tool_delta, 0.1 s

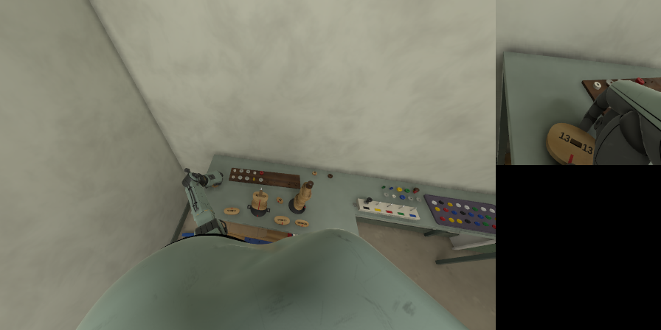R -220 936 548, -11 98 15, 81 0 59, 32, tips 20 22 137, 20 90 139, 8 54 76, -14 52 67. Base. Head -40 54. Camera 950, 0 80 59, 100 0 0

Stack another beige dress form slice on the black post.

R500500500500500500485t500503500i500497498m500500500r500500500 B500500500
